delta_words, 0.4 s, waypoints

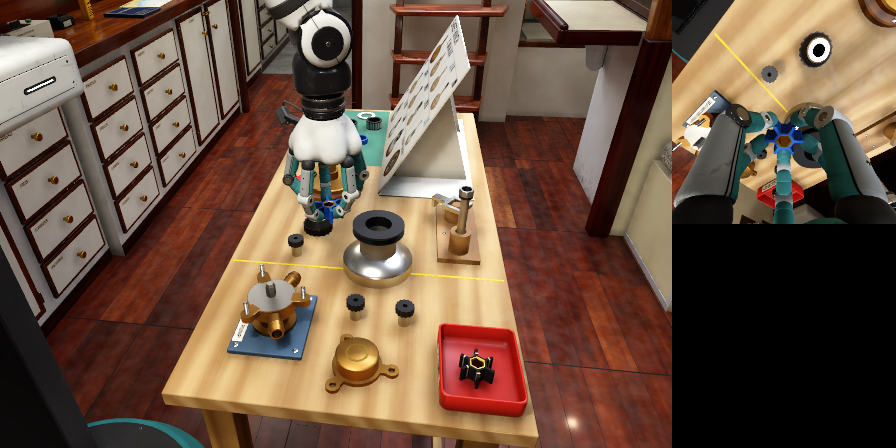R -22 410 665, 1 100 0, 98 -1 -22, 35, tips 0 -26 146, 25 -8 147, 17 23 146, -12 17 146, -26 -8 146. Base. Camera 529, -1 56 83, 100 2 0

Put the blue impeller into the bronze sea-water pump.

R left 48 down 1 near 83 cw 10 close 15t500505498i493502497m500495499r503498499l506500498 B500500500
